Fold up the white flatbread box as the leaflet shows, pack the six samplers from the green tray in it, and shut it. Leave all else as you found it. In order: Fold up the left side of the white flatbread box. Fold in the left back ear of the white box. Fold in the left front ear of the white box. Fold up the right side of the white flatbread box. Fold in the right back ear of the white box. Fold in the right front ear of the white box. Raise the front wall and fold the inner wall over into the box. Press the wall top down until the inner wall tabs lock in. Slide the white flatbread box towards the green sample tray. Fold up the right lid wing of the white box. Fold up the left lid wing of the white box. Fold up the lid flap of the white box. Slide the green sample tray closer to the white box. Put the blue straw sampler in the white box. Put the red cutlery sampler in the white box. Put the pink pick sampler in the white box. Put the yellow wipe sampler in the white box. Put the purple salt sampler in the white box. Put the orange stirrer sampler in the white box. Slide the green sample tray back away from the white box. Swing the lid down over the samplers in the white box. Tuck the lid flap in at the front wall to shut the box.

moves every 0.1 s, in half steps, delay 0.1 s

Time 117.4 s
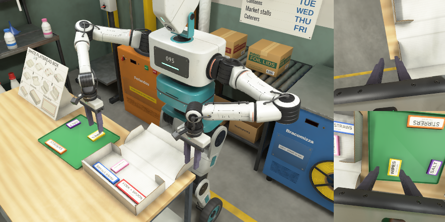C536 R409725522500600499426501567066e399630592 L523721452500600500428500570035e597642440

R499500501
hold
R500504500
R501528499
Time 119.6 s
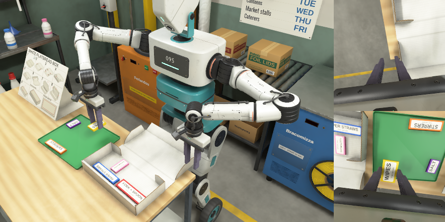C536 R417718512499600501426499567048e401627577 L523721452500600500428500570035e597642440

R575502404499502499500
R573502402497502500500
R573500402
R575500401
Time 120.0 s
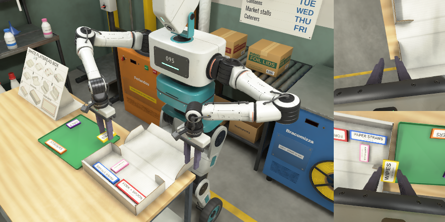C536 R434718490499600501427499568048e410629554 L523721452500600500428500570035e597642440

R573502402e564508408
R572502404497502500500
R564508413
R555518427
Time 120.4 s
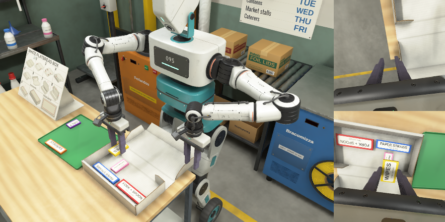C536 R450719469500600501427499569048e425632534 L523721452500600500428500570035e597642440

R533532450
R514548476
R502560493
R499564499
